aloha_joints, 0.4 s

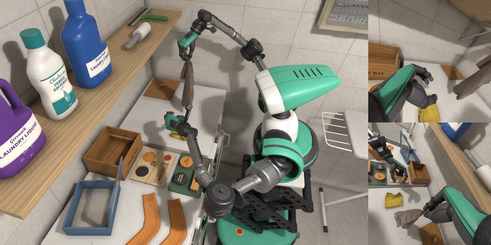R joints 137 47 -89 71 117 -89 -15, 546 -225 390, 1 0 -100, 68 73 0, 0, tips 15 37 126, 24 49 125, 6 48 126, -10 43 56, -22 42 51. L joints 114 56 -100 119 66 -26 104, 533 -3 196, 1 -85 -52, -100 -1 0, 36, tips 15 -22 124, 24 -72 125, 6 -72 126, -10 -40 66, -22 -39 59. Torso joints 197. Base. Camera 243 861 1043, 20 -69 -70, -96 -28 0
[1.988, 0.970, -1.750, 2.069, 1.155, -0.447, 1.809, 0.37, 0.015, -0.022, 0.124, 0.024, -0.072, 0.125, 0.006, -0.072, 0.126, -0.010, -0.040, 0.066, -0.022, -0.039, 0.059, 2.398, 0.823, -1.549, 1.232, 2.046, -1.547, -0.265, 0.00, 0.015, 0.037, 0.126, 0.024, 0.049, 0.125, 0.006, 0.048, 0.126, -0.010, 0.043, 0.056, -0.022, 0.042, 0.051, 0.197, 0.000, 0.000, 0.000]

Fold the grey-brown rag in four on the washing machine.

[1.987, 0.970, -1.750, 2.069, 1.155, -0.447, 1.809, 0.37, 0.015, -0.021, 0.124, 0.024, -0.072, 0.125, 0.006, -0.073, 0.125, -0.010, -0.040, 0.066, -0.021, -0.039, 0.059, 2.398, 0.823, -1.549, 1.232, 2.046, -1.548, -0.266, 0.00, 0.016, 0.055, 0.120, 0.022, 0.043, 0.123, 0.005, 0.040, 0.122, -0.010, 0.043, 0.056, -0.022, 0.042, 0.051, 0.197, 0.000, 0.000, 0.000]
